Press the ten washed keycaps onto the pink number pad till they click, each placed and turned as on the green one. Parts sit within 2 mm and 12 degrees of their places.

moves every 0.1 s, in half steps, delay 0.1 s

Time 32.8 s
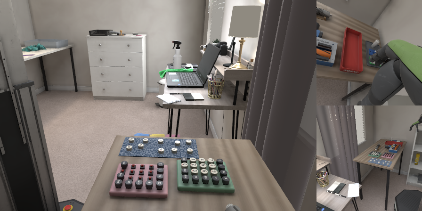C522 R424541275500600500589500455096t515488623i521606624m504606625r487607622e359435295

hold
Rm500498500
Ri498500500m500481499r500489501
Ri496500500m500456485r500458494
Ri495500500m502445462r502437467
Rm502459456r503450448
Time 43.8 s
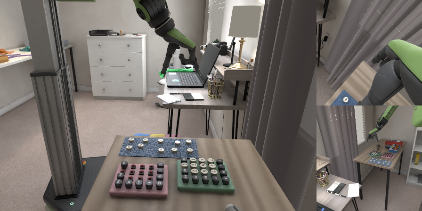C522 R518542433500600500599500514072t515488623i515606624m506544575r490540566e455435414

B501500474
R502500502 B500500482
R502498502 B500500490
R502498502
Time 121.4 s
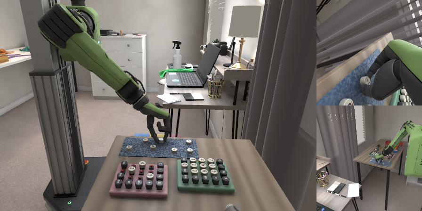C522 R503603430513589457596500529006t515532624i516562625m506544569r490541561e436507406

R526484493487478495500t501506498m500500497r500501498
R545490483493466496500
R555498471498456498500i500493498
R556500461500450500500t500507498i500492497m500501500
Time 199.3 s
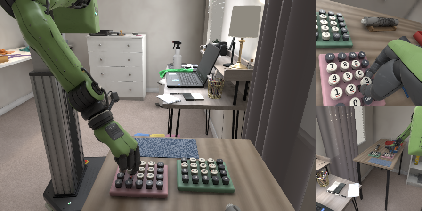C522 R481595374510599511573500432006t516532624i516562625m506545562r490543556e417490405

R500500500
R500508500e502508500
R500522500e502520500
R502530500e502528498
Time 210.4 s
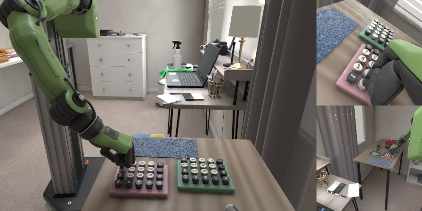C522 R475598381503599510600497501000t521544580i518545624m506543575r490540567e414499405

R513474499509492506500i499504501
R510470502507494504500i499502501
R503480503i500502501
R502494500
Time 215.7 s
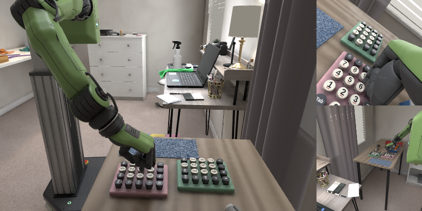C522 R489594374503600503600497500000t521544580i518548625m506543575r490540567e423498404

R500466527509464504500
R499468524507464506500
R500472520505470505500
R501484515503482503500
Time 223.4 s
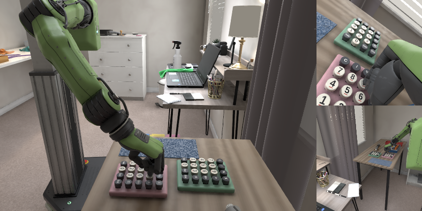C522 R495598374503600501599497490000t521544580i517547624m506543575r490540567e427503404

R503490495511496504500
R508478493509496504500
R509470496507496504500
R504478501i500499500
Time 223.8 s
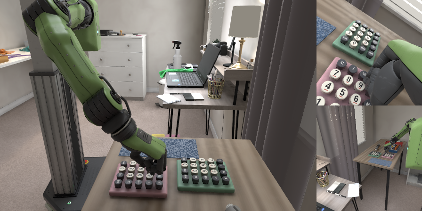C522 R496594372500600508600500492000t521544580i517549625m506543575r490540567e430500405

hold
hold
hold
hold
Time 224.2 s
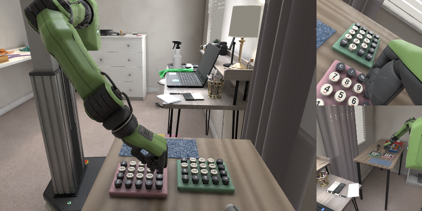C522 R497594372500600509600501492000t521544580i518548624m506543575r490540567e431500405

R500492502
R500478500e500482500
R500464500e500466500
R500452502e502456500
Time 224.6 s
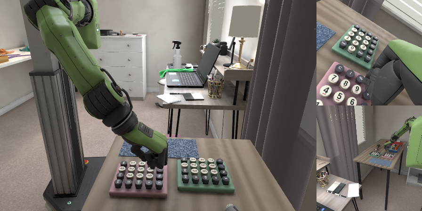C522 R497590372500600509600501493000t521544580i518547624m506543575r490540567e431498405

R500442502e504452501
R498442502e504452501
R497450503e500456500
R497454503e498456500
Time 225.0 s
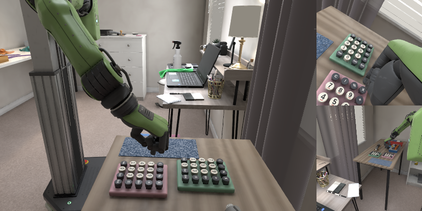C522 R497579372500599510600501493000t521544580i518547624m506543575r490540567e431488405

R497452503e500456500
R497450503e500456500
R497452503e500456500
R497458503e498456500
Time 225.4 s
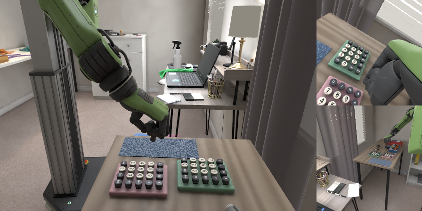C522 R497569372500599510600501493000t521544580i518547624m506543575r490540567e431478405

R497468503e496462499
R497482503e496478499
hold
hold
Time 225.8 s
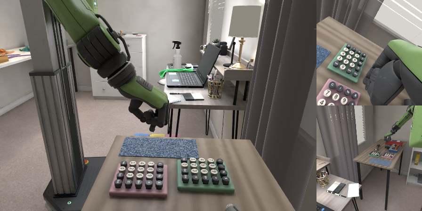C522 R496563373500600509600501492000t521544580i518547624m506543575r490540567e431470405

hold
hold
hold
R500498500t500501503i499504501m500500501
Rt499498519i499514504m500501513r500499505
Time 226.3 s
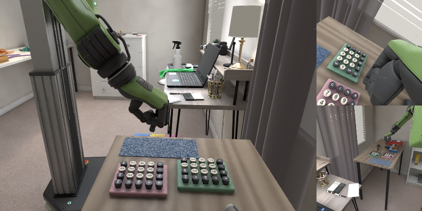C522 R497564373500600509600501492000t521544580i518548624m506543575r490540567e431470405

Rt497480539i499539504m498517536r499500525
Rt493452539i502547501m498541546r497526550
Rt495448522i503539497m498554533r496563547
Ri504520497m500542514r498564526
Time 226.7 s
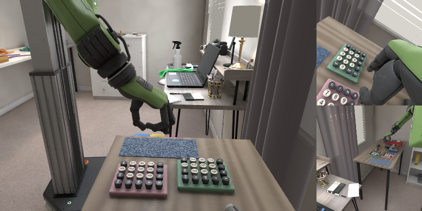C522 R497564372500600509600501492068t515504625i518593628m504580623r488565618e431470405

Ri503513496r500541504
Rt500495499m500512500r501514498
Rt500497500r500504499
Ri500501500
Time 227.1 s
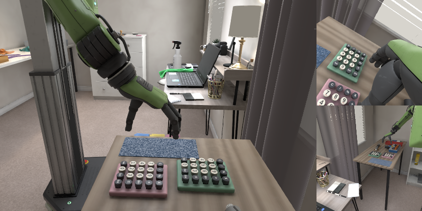C522 R497564372500600509600501493096t515489623i521605624m504604626r487606622e431470405

Ri500499501r500501500
Ri500499501
Ri500501500
hold
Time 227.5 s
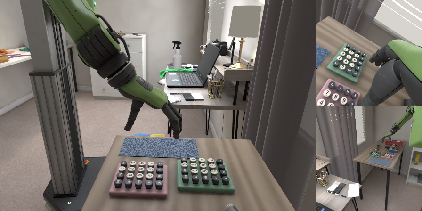C522 R497564372500600509600501492096t515487623i521605624m504606625r487607622e431470405

hold
hold
hold
hold
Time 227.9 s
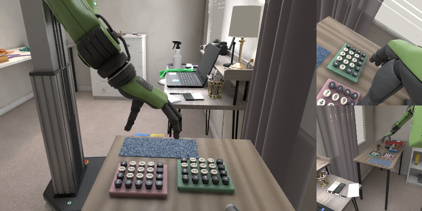C522 R497564372500600509600501492096t515487623i521605624m504606625r487607622e431470405

hold
hold
hold
hold
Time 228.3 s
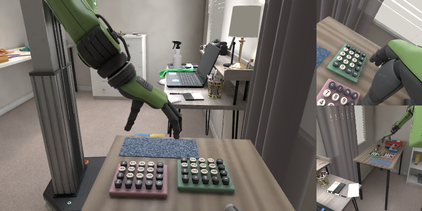C522 R497564372500600509600501492096t515487623i521605624m504606625r487607622e431470405

done
